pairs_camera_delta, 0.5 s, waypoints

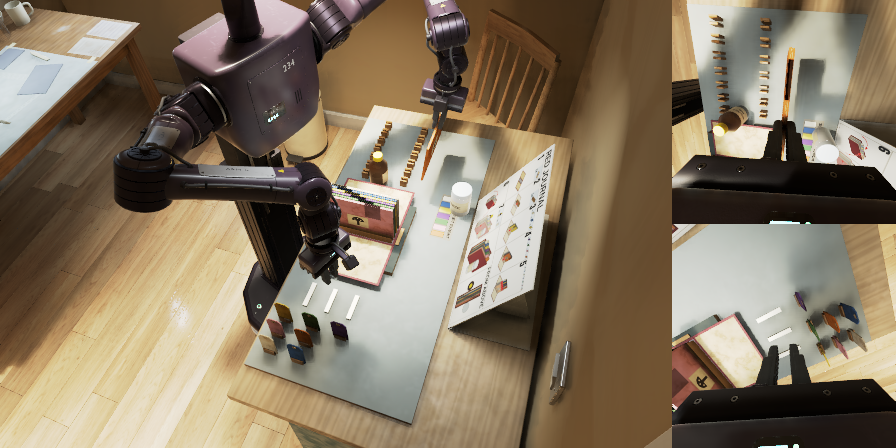R -14 115 1166, 10 61 79, -69 61 -39, 14. L 276 -273 1404, 0 58 82, 93 30 -21, 5. Base. Camera 1185, -10 -61 -79

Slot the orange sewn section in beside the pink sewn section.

R: position x=+0 y=+0 z=+0 | L: position x=+5 y=-13 z=-115 rotation rx=-1.9 ry=+9.5 rz=+3.6 grip=-4 | base forward=+0 left=+0 turn_left=+0.0
